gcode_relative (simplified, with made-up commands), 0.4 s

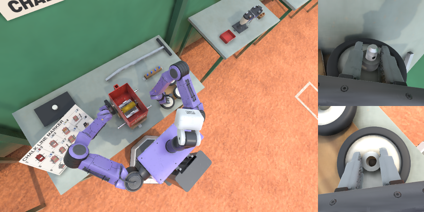R 296 -337 56, -36 -50 -79, -82 58 0, 30. L 550 80 78, 43 -29 -86, 88 -8 47, 29. Base. Camera 128 198 1321, 13 -33 -93, -68 -71 15

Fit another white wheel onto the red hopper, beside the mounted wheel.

T1 G91 G1 X0.0 Y0.0 Z0.0 A0.0 B0.0 C0.0 S20.1
T2 G91 G1 X-0.3 Y-1.4 Z0.0 A0.0 B0.0 C0.0 S19.1
